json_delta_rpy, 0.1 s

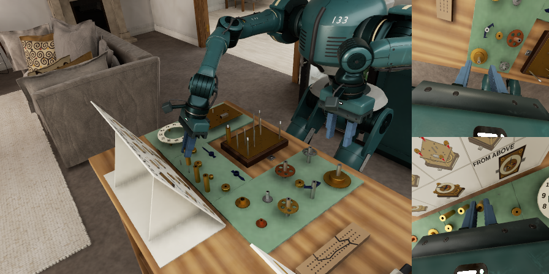R 664 -27 85, 35 -6 -93, -17 -99 0, 15. L 395 288 172, 0 0 -100, 0 -100 0, 38. Base. Camera 976 634 621, -42 -72 -56, -82 56 -10

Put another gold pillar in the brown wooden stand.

{"right": {"position": {"x": -17.9, "y": -1.5, "z": 11.6}, "rotation": {"roll": 0.0, "pitch": 0.0, "yaw": 0.8}, "grip": 0.00}}
